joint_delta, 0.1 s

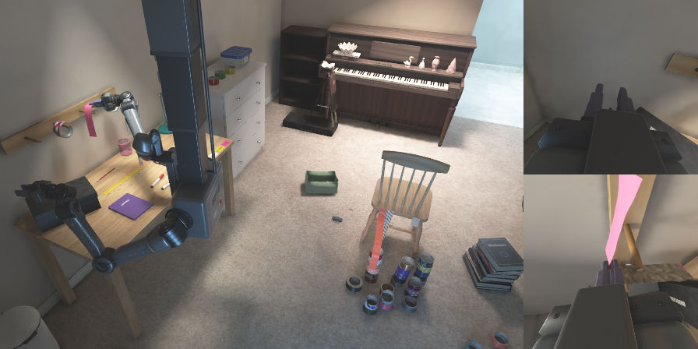R joints 98 0 52 59 19 -79 16, 760 -462 1189, 96 24 -12, -11 -9 -99, 4. L joints 60 16 -6 102 -34 -71 46, 701 247 1116, 100 1 -7, 1 -100 0, 28. Torso joints 200. Base. Camera -515 1270 2077, 13 -80 -59, -99 -16 0

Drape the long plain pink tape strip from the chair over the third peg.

R539550573372464585510496 L500499501500499499500500
